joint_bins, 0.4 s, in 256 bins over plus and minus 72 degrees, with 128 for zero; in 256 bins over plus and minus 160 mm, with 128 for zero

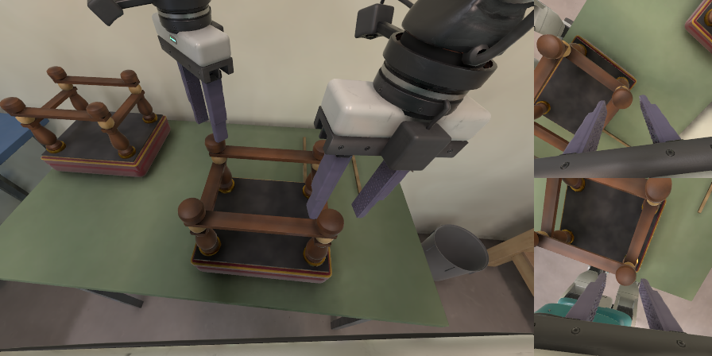R joints 113 42 -87 127 -62 88 -97, 299 -104 274, -4 12 -99, 6 -99 -12, 58. L joints 116 23 -103 86 -67 90 9, 484 96 272, 1 2 -100, 78 63 2, 58. Torso joints 377. Base. Camera 145 -2 538, 62 -2 -79, -3 -100 0

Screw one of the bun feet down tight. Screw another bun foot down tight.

122 122 133 128 122 135 74 115 132 127 122 128 133 124 191 115 129 128 128 128
